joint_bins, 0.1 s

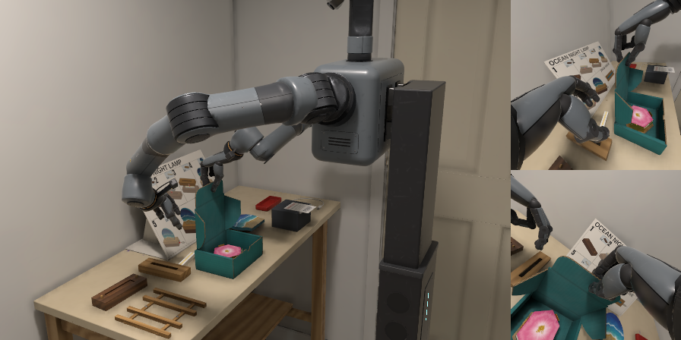R joints 55 35 -83 114 12 -84 96, 512 33 245, 14 0 -99, 99 2 14, 0, tips 17 39 124, 24 54 124, 6 54 125, -13 40 60. L joints 62 73 -89 90 160 -36 -57, 523 206 198, -25 -45 -86, -72 68 -15, 55, tips 17 -11 123, 27 -82 125, 6 -83 125, -13 -40 67. Torso joints 850. Base. Camera -368 1287 762, 47 -83 -29, -87 -49 -2

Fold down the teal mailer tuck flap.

127 128 123 130 115 126 133 0 128 128 128 128 128 128 128 128 128 128 128 128 128 128 128 128 128 128 128 147 128 128 128 128 128 128 128 128 128 128 128 128 128 128 128 128
